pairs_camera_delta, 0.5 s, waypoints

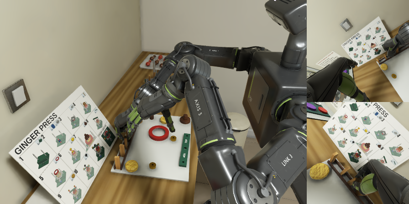R -122 154 992, 1 85 53, -99 8 -10, 0, tips 15 36 124, 16 57 125, 6 44 67, -10 40 60, -21 39 54. L -3 76 680, 1 84 54, 99 4 -10, 96, tips 15 12 123, 21 -106 124, 4 -106 125, -13 -107 122, -28 -104 102. Base. Camera 736, -1 -84 -54

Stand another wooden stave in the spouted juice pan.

R: position x=+15 y=-35 z=-10 grip=+1 thumb thumb_x=+1 thumb_y=+13 thumb_z=-4 index index_x=+2 index_y=-12 index_z=-5 middle middle_x=+0 middle_y=+1 middle_z=-4 ring ring_x=-1 ring_y=+2 ring_z=-3 little little_x=+0 little_y=+1 little_z=-2 | L: position x=+0 y=+0 z=-1 rotation rx=-0.1 ry=-0.2 rz=+0.2 | base forward=+0 left=+0 turn_left=+0.0
